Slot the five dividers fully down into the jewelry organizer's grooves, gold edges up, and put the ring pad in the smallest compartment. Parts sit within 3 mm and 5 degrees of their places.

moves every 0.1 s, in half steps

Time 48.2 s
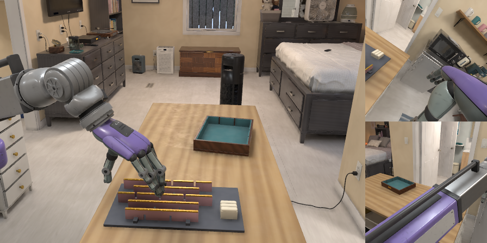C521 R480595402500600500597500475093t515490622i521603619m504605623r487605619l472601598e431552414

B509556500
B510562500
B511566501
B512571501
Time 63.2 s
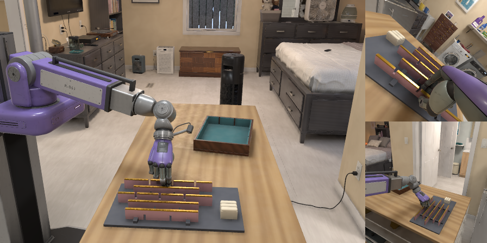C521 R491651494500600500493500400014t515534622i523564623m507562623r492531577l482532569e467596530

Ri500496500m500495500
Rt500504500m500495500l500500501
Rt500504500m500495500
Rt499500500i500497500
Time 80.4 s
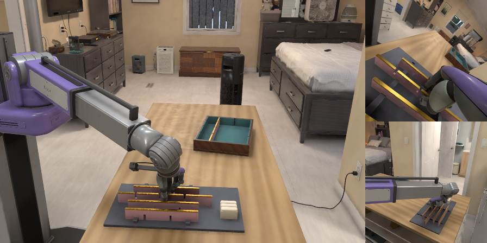C521 R491652474500600500507500600004t515537622i524556621m506556623r491532578l481532570e475598463

Ri500502501
Rt501508497i499499500m500497499r500499498l501500499
Rt502516494i499494499m500493497r500499496l502499496
Rt502520491i498491497m499490495
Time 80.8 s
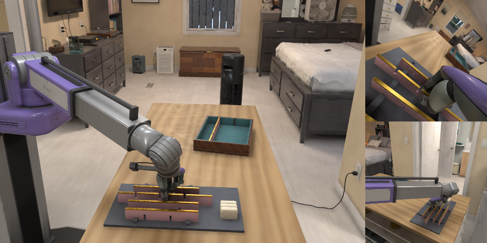C521 R491652474500600500508500600001t516540621i523556621m506556623r491531577l482532569e475598463

Rt502518492m499490495r500499496l502499496
Rt502518492i498491497m499489495r500499496l502499496
Rr500499496l501499496
Rr500499496l501499496
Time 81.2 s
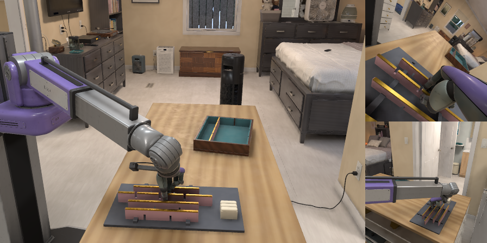C521 R491652474500600500507500600000t515540621i523555621m506555622r491530573l484530563e475598463

Rr500499496l501500497
R498496501t502516493m500491496r500499496l501500497
R498482501t501514494i499493498m500492496r500499496
R498466501t501512496i499494499m500493497r500499496l500501498
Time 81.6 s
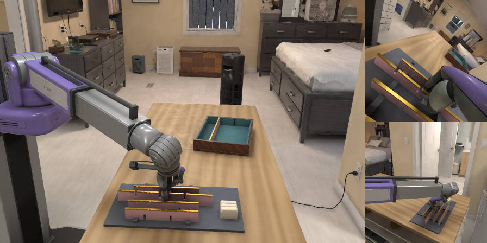C521 R491650474500600500507500600000t515540621i523555621m507555623r492528568l484530559e475597463

R503446508500502500500t501510496i499495499r500500496
R511436522500508500500t501510496i499496499m499494497l500501499
R526438550500520500500t501510496i500497499r500500497
R537448577500530500500t501509496r500500497
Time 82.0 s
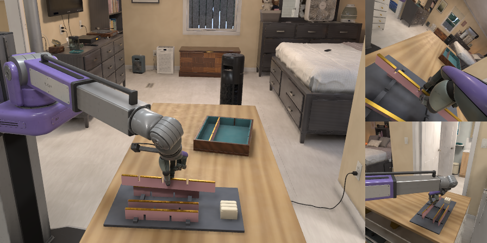C521 R494639480500600500515500599001t515539622i523555621m506555622r492528565l483531557e475588467

R549464597500538500500t501509497m500495498
R552476605502542499500i499497499
R555488608502544499500t500508497
R555494608502544499500
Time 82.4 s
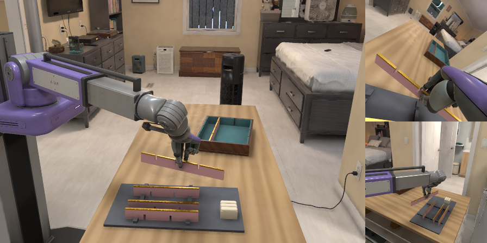C521 R505635499499600500541500591001t515539622i523555621m507555623r492528565l483531556e477583485

R555496608502542499500
R555498608500542497500i500498499
R555498608500544497500
R555500608499544498500
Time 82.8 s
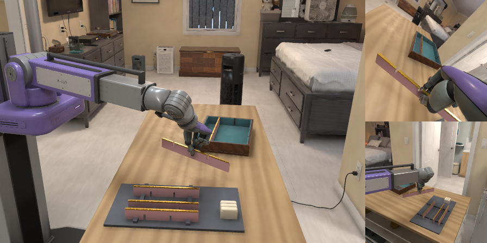C521 R514635517499600500562500579001t515539622i524555621m507555623r492528565l483531556e479583505

R554500607500544497500
R554500607500544497500
R554498607500544497500
R555498608502542499500
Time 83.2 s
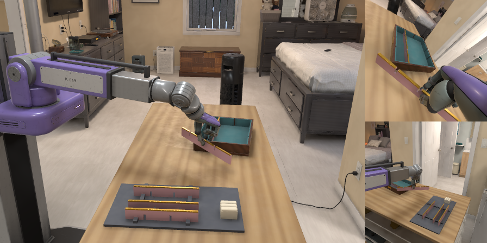C521 R526635539499600500583501555001t515539622i524556621m507555623r492528565l483531556e481583526

R555498608500542497500
R555500605499542498500
R554500607499542498500
R554500607500542497500
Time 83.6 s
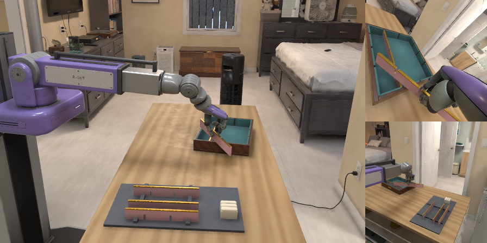C521 R537635559499600500595501530001t515539622i524556621m507555623r492528565l483531556e487583548

R554498607500544497500
R555498605500544497500
R555498605500542500500
R553500602499540498500
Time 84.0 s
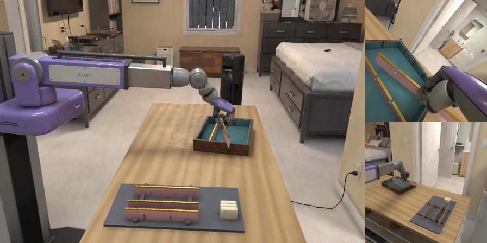C521 R548635579499600500600501503001t515539622i524556621m507555623r492528565l483531556e494583571

R547502594499538498500
R542502583500534497500
R534502569502528499500
R528504554500522500500
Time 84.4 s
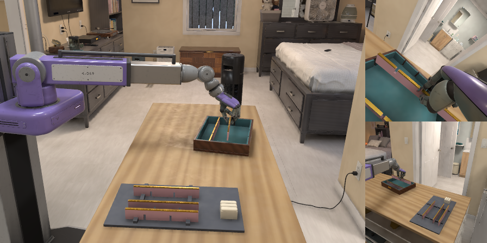C521 R556636594500600500598500482001t515539622i524556621m507555623r492528565l483531556e503584590

R517506537500516500500
R510506525499510498500
R504506512
R501506504
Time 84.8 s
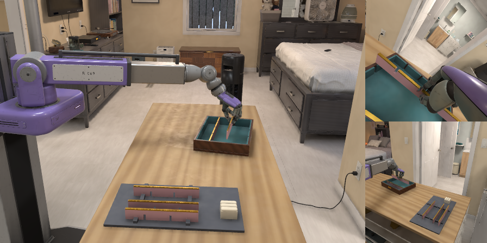C521 R559637599500600499597500476001t515539622i524556621m507555623r492528565l483531556e506585597

R499504498
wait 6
R497496500
hold
hold
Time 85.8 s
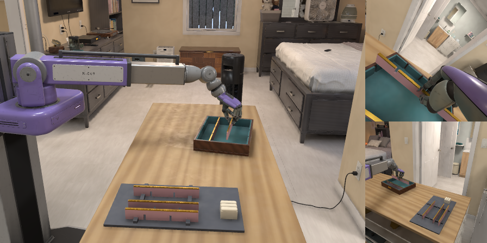C521 R559638599500600499597500476001t515539622i524556621m507555623r492528565l483531556e506586597

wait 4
R496504498502498499500t501508497m499494497
R494510499
R496512498500498500500
R499508498500498500500
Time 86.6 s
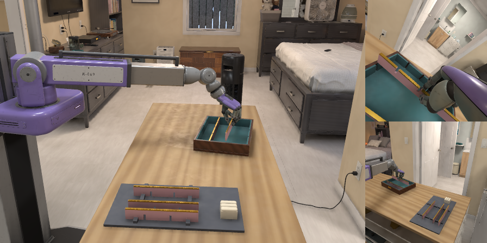C521 R558640599501600500597499477001t516539622i524556621m506555622r492528565l483531556e505588597

R503506498
R503502498500500500500
R502502496498500501500
R498502494
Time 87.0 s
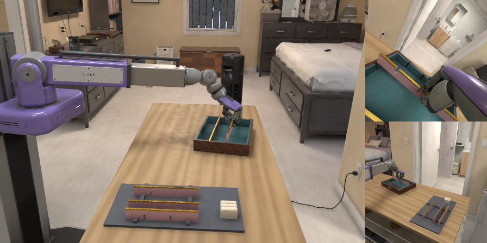C521 R559641598500600500597500477001t516539622i524556621m506555622r492528565l483531556e506588597

R494502495498500501500
R492504496
R492504499
R493506500
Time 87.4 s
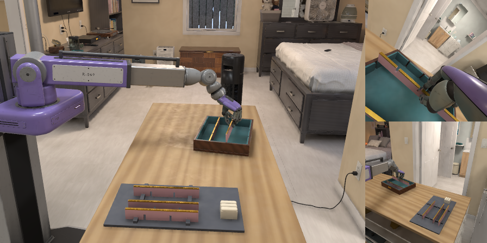C521 R558641598500600499597500477001t516539622i524556621m506554622r492528565l483531556e506589596

hold
hold
hold
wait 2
R497498500
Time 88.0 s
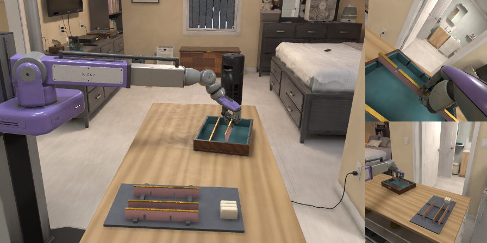C521 R558641598500600499597500477001t516539622i524555621m506554622r492528565l483531556e506589597

R497492500
R497490500
R499488498
R497486500502496499500
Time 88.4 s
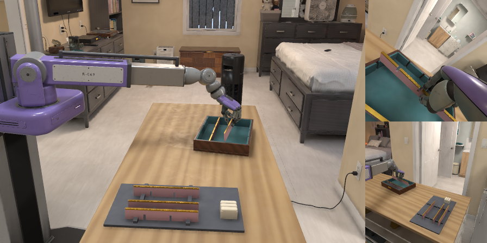C521 R558640598500600499597500477001t516539622i524556621m506554622r492528565l483531556e505588597

R497486500502494499500t500508497m500496498
R497488500500494500500
hold
hold
